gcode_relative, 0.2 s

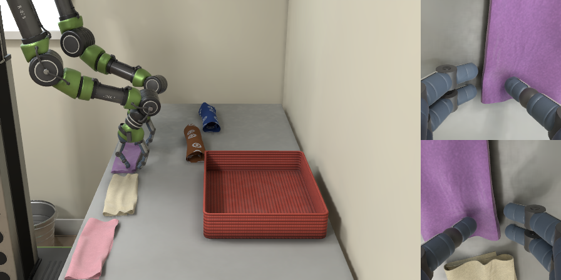R 409 -115 826, 4 0 -100, 100 -2 4, 26, tips 0 -23 145, 12 21 146, -12 21 146. L 411 99 826, 3 0 -100, -100 2 -3, 26, tips 0 22 145, 12 -21 146, -12 -21 147. Base. Camera 671 -1801 1587, 0 93 -37, 100 0 0

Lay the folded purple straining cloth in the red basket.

T1 G91 G1 X4.2 Y-0.1 Z0.6 A0.0 B0.0 C0.0 S34.1
T1 M100 (thumb) 0.0 -2.5 0.0
T1 M100 (index) 0.0 2.2 -0.1
T1 M100 (middle) 0.0 2.6 0.0
T2 G91 G1 X4.8 Y-0.1 Z0.1 A0.0 B0.0 C0.0 S33.8
T2 M100 (thumb) 0.0 2.4 0.0
T2 M100 (index) 0.0 -2.3 -0.2
T2 M100 (middle) 0.0 -2.3 -0.1
